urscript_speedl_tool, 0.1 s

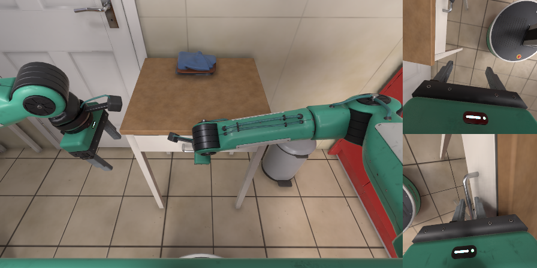R -6 585 406, -10 90 43, 0 -44 90, 23. L -228 411 287, 18 98 9, 0 9 -100, 80. Base. Head 0 50. Camera 1307, 0 77 64, 100 0 0

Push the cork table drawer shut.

speedl(in_tool([-0.002, 0.003, -0.033, 0.00, 0.00, 0.00]), a=5) # right
rq_move(202) # right
speedl(in_tool([0.000, 0.000, 0.000, 0.00, 0.00, 0.00]), a=5) # left
rq_move(69) # left
set_base([0.000, 0.000, 0.00])
set_head([0.00, 0.00])
